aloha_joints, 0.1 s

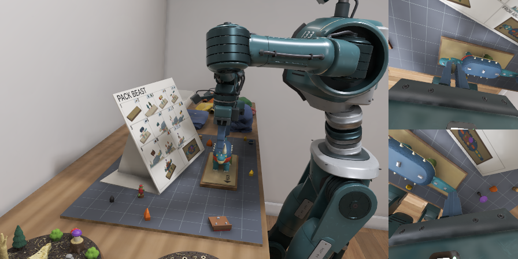R joints 86 38 -106 126 -104 77 43, 326 -112 110, 0 0 -100, 74 -68 0, 0. L joints 93 33 -109 124 -98 74 92, 332 95 131, 0 0 -100, 1 -100 0, 11. Torso joints 458. Base. Camera 281 1112 461, 12 -95 -28, -99 -15 7
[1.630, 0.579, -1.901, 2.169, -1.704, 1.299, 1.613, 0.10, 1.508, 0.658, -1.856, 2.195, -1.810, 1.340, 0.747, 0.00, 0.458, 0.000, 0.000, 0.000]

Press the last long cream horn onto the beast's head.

[1.620, 0.577, -1.907, 2.161, -1.716, 1.293, 1.610, 0.00, 1.508, 0.657, -1.856, 2.195, -1.810, 1.341, 0.747, 0.00, 0.458, 0.000, 0.000, 0.000]
